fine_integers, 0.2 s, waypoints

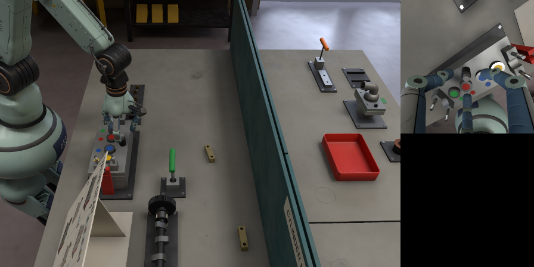R 327 -176 153, -3 -3 -100, -91 -42 3, 56, tips 0 -36 147, 31 18 147, -31 18 146. Base. Camera 499 -1082 977, 6 73 -68, 100 -6 3
32702,-17632,15299,26158,-16741,-129,5556,0,-3571,14681,3090,1778,14689,-3110,1808,14646,0,0,0

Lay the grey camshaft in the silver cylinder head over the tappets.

33757,-20290,16399,26280,-16727,-32,5662,0,-3581,14678,3108,1775,14683,-3147,1876,14651,19,38,5
